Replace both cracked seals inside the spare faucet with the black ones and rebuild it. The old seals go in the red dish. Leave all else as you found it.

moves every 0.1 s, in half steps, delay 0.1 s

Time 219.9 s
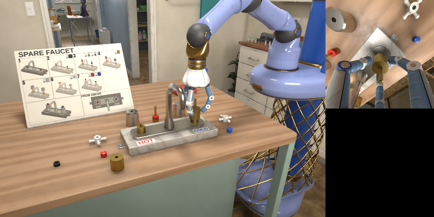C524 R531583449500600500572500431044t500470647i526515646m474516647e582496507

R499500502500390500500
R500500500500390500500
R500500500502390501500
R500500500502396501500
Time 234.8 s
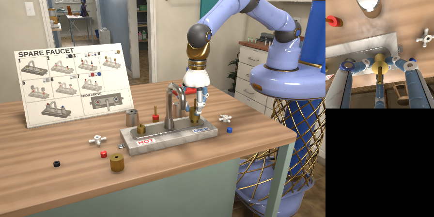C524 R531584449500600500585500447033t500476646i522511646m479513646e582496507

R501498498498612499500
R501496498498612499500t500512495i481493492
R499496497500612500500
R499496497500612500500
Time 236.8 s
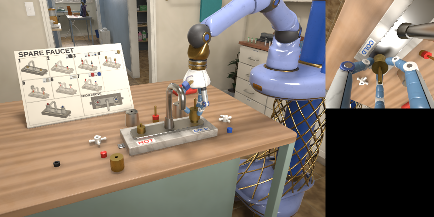C524 R531584449500600500448500586033t500476646i521512647m478513646e594494493

hold
Rt500506497i491496496m509495496
R500496500500496500500t500502499i497498499m503498499
R500496500500492500500t500499500i499500500m499500500
R500498500500490500500t500499500i501500500m499501500
R500498500500484500500t500498500i501501500m499501500
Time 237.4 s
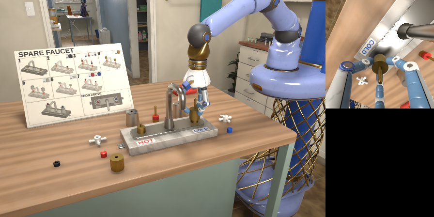C524 R531584449500600500445500584035t500475646i522513647m476513647e594494493

R502500501500452500500t500497500i502501500m499501500
R501500503500416500500t500496500i503502500m497502500
R500500500500398500500i504502500
R498498499502396501500t500498500m499501499
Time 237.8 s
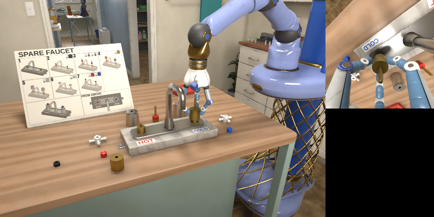C524 R531584449500600499415500552041t500472646i524514647m474515647e592494496

R500498500502396501500t500498500
R499500502500396500500
R500500500500396500500
R500500500502396501500
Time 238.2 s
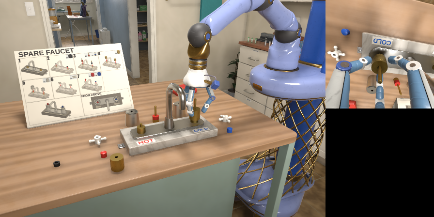C524 R531584449500600500401500487045t500470646i526515647m474515646e590493498

R500500500503396499500m500500501
R499500502501396498500
R499500502500396500500
R502498501500396500500
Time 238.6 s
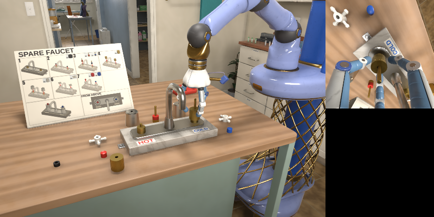C524 R531584449500600500446500416045t500470646i527515647m474515647e587494502

R500498500502396501500
R500500500502396501500
R500500500500396500500
R500500500500396500500
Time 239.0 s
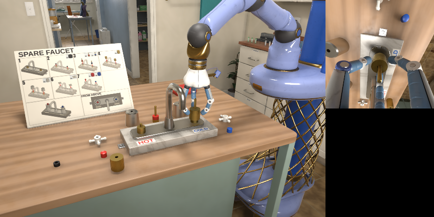C524 R531584449500600500520500402045t500470646i527515647m474515647e584495505

R499500502502396501500
R500500500502402501500
R500498500500438500500
R500498500500478500500
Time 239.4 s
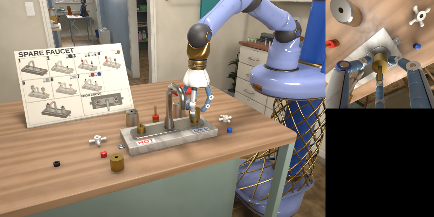C524 R531584449500600500580500440045t500470646i527515647m474515647e582496507

hold
hold
R501500503500502500500t500502500i496498499m503498499
R501500503500504500500t500504500i494497499m505497499
